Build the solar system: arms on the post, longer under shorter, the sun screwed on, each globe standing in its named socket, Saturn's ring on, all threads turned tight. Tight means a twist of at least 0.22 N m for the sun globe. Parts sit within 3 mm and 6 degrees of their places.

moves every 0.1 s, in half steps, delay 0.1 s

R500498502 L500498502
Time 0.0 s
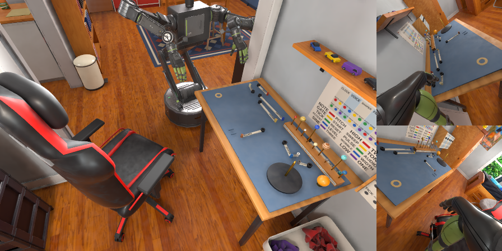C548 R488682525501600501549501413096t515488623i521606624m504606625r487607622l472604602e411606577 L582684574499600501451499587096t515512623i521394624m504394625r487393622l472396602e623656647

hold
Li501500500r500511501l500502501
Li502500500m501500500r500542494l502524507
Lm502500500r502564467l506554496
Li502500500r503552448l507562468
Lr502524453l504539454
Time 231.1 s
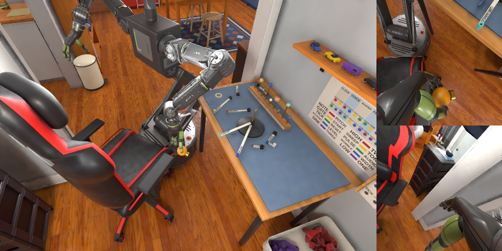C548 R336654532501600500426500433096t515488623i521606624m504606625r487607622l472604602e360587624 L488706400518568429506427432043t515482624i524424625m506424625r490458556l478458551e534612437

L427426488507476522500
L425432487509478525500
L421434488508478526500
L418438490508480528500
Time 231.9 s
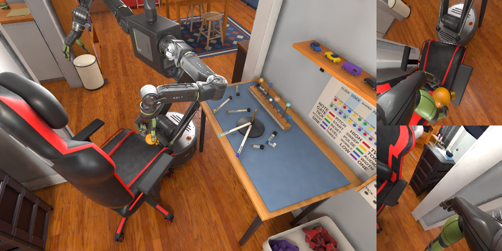C548 R336654532501600500426500433096t515488623i521606624m504606625r487607622l472604602e360587624 L453680396505583445554451432044t515482624i524424625m507424625r490458556l478458551e527642431

L420468492507484532500
L423474495505486532500
L437482496504488528500
L455486498503492521500
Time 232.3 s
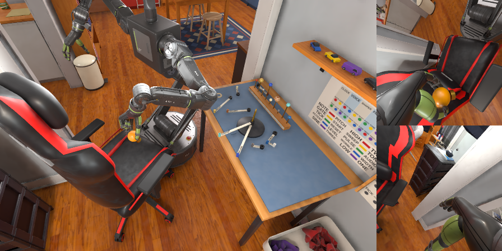C548 R336654532501600500426500433096t515488623i521606624m504606625r487607622l472604602e360587624 L436675395492586449571469437044t515482624i524424625m507424625r490458556l478458551e518651428

L478492499501496513500
L494496501
hold
hold
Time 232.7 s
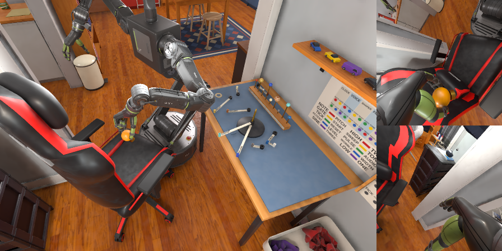C548 R336654532501600500426500433096t515488623i521606624m504606625r487607622l472604602e360587624 L433674395488586450574474438044t515482624i524424625m507424625r490458556l478458551e517653428

hold
B500500504
B500500512
B500500520
B500500528
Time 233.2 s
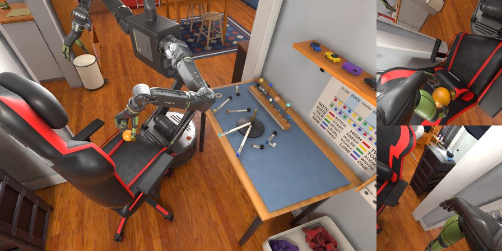C548 R336654529501600500428500431096t515488623i521606624m504606625r487607622l472604602e357587620 L436674395489586449575474440044t515482624i524424625m507424625r490458556l478458551e521653430

B500500536
B500500543
B499500550
B499499556
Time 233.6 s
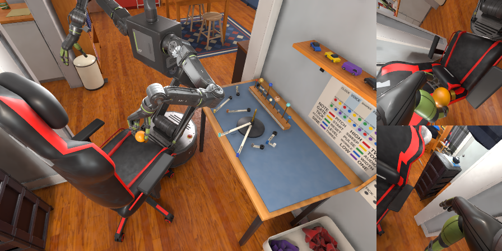C548 R339654516501600500436500423096t515488623i521606624m504606625r487607622l472604602e348587607 L454674394495586448582474449044t515482624i524424625m507424625r490458556l478458551e535653440

B500499561
B500500568
B500500572
B500499575
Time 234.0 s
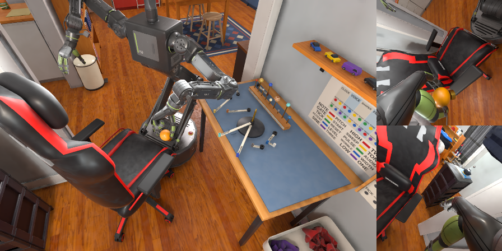C548 R346654494501600500453500412096t515488623i521606624m504606625r487607622l472604602e337587585 L483674397505586449590474466044t515482624i524424625m507424625r490458556l478458551e554653459

B499499577
B499500580
B500500581
L500498500 B500500582
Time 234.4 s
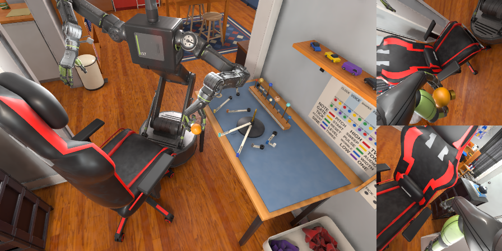C548 R361654470501600500475500403096t515488623i521606624m504606625r487607622l472604602e331587555 L517674408517586451596474488044t515482624i524424625m507424625r490458556l478458551e571653486

B499500580
B499499580
B500499578
B500500576
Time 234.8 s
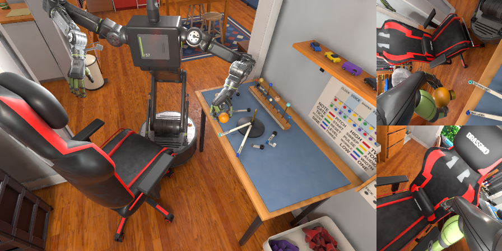C548 R382654449501600500500500400096t515488623i521606624m504606625r487607622l472604602e331587525 L549674428529586457596474512044t515482624i524424625m507424625r490458556l478458551e582653517

B500500571
B500499565
B500500560
B499500555
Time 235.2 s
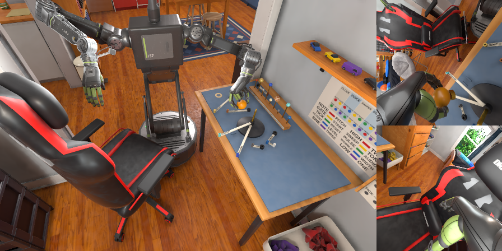C548 R404654436500600501521501402096t515488623i521606624m504606625r487607622l472604602e338587500 L571674451537586464591474532044t515482624i524424625m507424625r490458556l478458551e585653543

B499500549
B500500541
B500500534
B500499528
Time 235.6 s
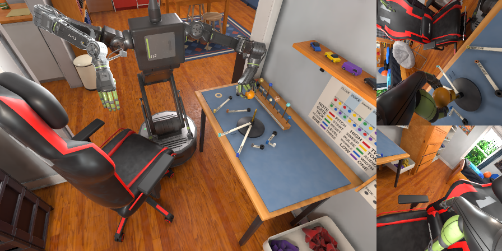C548 R420654431500600501535500406096t515488623i521606624m504606625r487607622l472604602e345587486 L583674469542586470585474545044t515482624i524424625m507424625r490458556l478458551e583653561

B500500519
B500500511
hold
hold
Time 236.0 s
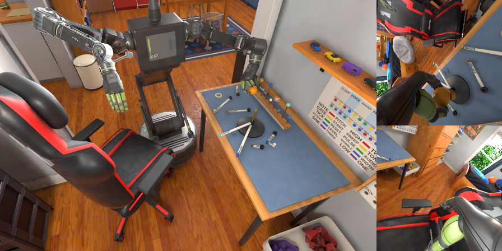C548 R425654429500600501540500408096t515488623i521606624m504606625r487607622l472604602e347587481 L587674476544586472583474549044t515482624i524424625m507424625r490458556l478458551e582653566

hold
hold
L507526506492494500500t503478495m499511497
L513552513483488502500
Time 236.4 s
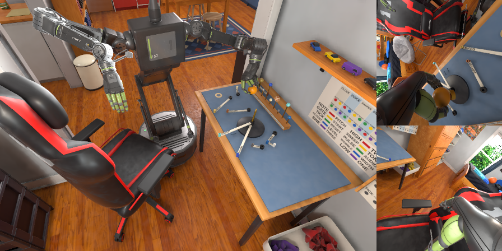C548 R425654429500600501540500408096t515488623i521606624m504606625r487607622l472604602e347587481 L587676476544585471582475552044t515482624i524424625m507424625r490458556l478458551e582653569

L514558520479486501500e487484577
L510554521480488500500e482492570
L507552524480488498500e465542554
L506558538478486497500e436590557
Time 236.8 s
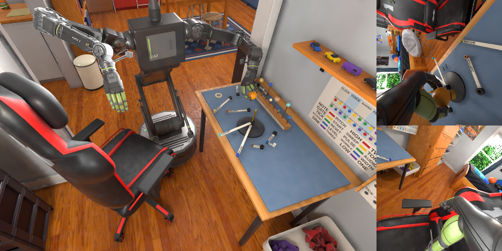C548 R425654429501600501540500408096t515488623i521606624m504606625r487607622l472604602e347587481 L590689480547580463576485563043t516482624i523424625m506424625r490458556l478458551e577655583

L508564557476482497500e412598572
L506558573474478496500e394584581
L504546583474478496500
L502532582476480497500
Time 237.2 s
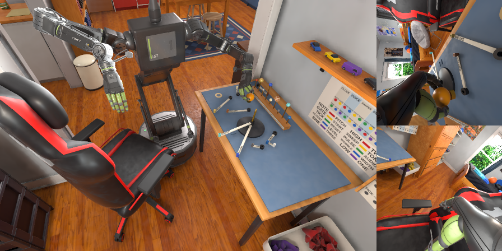C548 R425654429501600501540500408096t515488623i521606624m504606625r487607622l472604602e347587481 L592701495555571455565497576043t516482624i523424625m506424625r490458556l478458551e555674600

L502524574478480499500t500478495i499512498
L503524552486486499500
L502526527492492500500
L502534511
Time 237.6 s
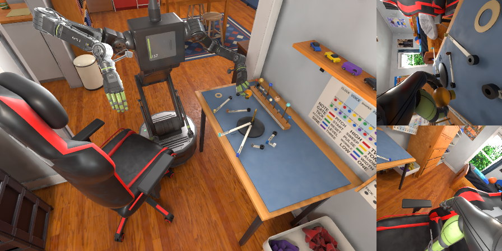C548 R425654429501600500540500408096t515488623i521606624m504606625r487607622l472604602e347587481 L593706507560565453557507582043t515482624i524424625m506424625r490458556l478458551e538679609

L502538502500498500500
L500524498
hold
L500500500
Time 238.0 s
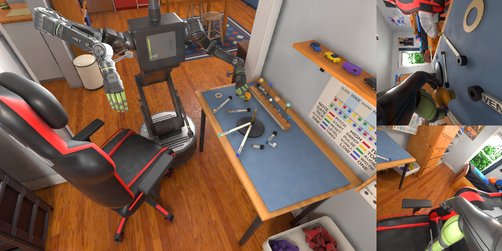C548 R425654429500600500540500408096t515488623i521606624m504606625r487607622l472604602e347587481 L593711508561564453556507583043t515482624i524424625m506424625r490458556l478458551e536681609

hold
hold
L500504498
L500508498
L500508498
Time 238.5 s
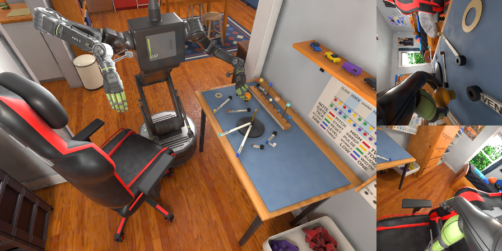C548 R425654429500600500540500408096t515488623i521606624m504606625r487607622l472604602e347587481 L593712508561565453556507582043t515482624i524424625m506424625r490458556l478458551e536681608

L500508498
L500508500
L500508500
L500508500
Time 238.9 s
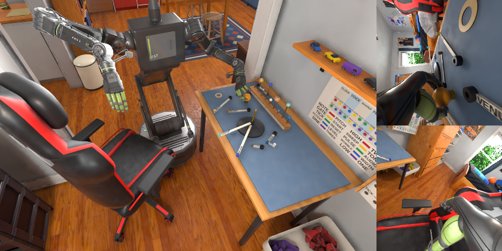C548 R425654429500600500540500408096t515488623i521606624m504606625r487607622l472604602e347587481 L593714508561565453556507582043t515482624i524424625m506424625r490458556l478458551e535681608

L500508498
L500510498
L500498500
hold
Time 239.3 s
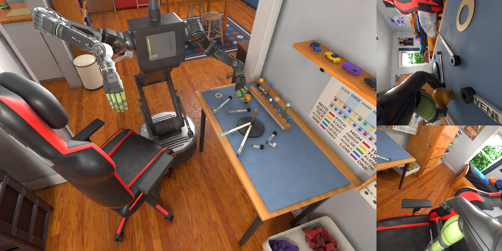C548 R425654429501600500540500408096t515488623i521606624m504606625r487607622l472604602e347587481 L593715507561564453556507583043t514482624i524424625m506424625r490458556l478458551e535682608

hold
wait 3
Lt501486497i499508499m500507498
Lt500497500i500502500m500502500
Lt500501500i500498500m500498500
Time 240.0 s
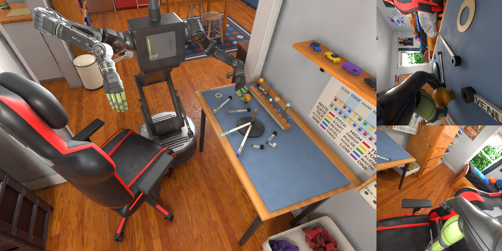C548 R425654429500600500540500408096t515488623i521606624m504606625r487607622l472604602e347587481 L593715508561565453556507582044t514483624i524424625m506424625r490458556l478458551e535682608

Lt500503500i500496500m500496500
Lt500506500i500493500m500493500r500500501l500500501
Lt501510500i500491500m500491500r500500503l501502503
Lt501507500i500495500m500495500r500501503l501502505
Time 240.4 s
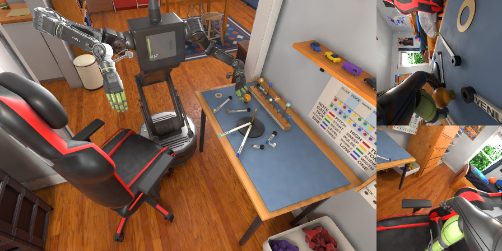C548 R425654429500600500540500408096t515488623i521606624m504606625r487607622l472604602e347587481 L593715508561565453556507582054t514487624i524418625m506418625r490458557l478458551e535682608

Lt501503500r500502507l500501503
L495492503l500501502
L478476516r500500504l500500502
L466464525t500491500i500508500m500508500r500500503l501501504
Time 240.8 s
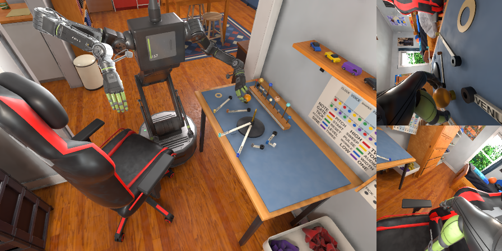C548 R425654429500600501540500408096t515488623i521606624m504606625r487607622l472604602e347587481 L592714508561565453556507582063t515492624i524415625m506415625r490460564l478460556e534680610

L468466522502498502500t500497500i500501500m500501500
L476474515503492505500t500491500i500504500m500504500r500501500l500500501
L484484507508484512500t500496500i500505500m500505500r500500501l500500501
L489490502511478517500i500505500m500505500
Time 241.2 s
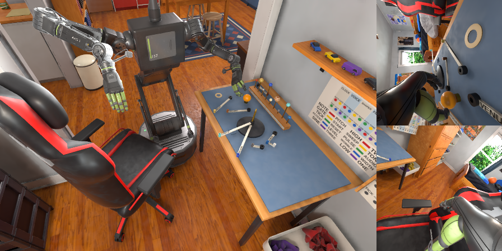C548 R425654429501600500540500408096t515488623i521606624m504606625r487607622l472604602e347587481 L585707513561567457552507585052t515486624i524419625m506418625r490460565l479461559e529678614

L492492498510474519500t500497500i500505500m500505500r500500501
L492494498510472521500t500496500i500504500m500504500
L494494499510472521500t500499500i500501500m500501500
L494494499509470523500t501491498i499505499m500505498r500500498l500500499
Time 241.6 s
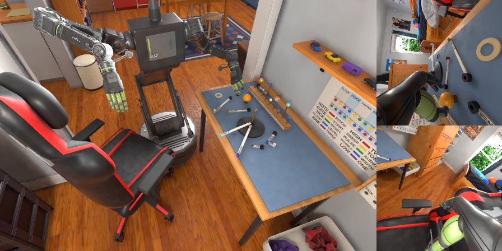C548 R425654429500600500540500408096t515488623i521606624m504606625r487607622l472604602e347587481 L583706514557578475534506594041t515481624i524425625m506425625r490460566l479461559e530682610

L494494499507470522500t500499500i500501500m500501500r500500499l501500500
L494496499505472522500t500492499i500505499m500505499r500500499l500500499
L494496499503472523500t499503501i500499500m500499501r500500501l500500501
L496498499503472523500i500499500
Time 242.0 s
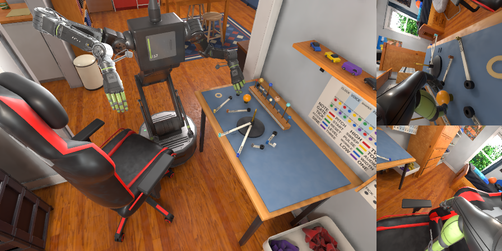C548 R425654429500600500540500408096t515488623i521606624m504606625r487607622l472604602e347587481 L581705515547588491511505599033t515476624i524429625m506428625r490460565l479461559e531687604

L496498499503472523500
L494498499501472523500
L494498501499472522500e500520471
L494498501497472522500
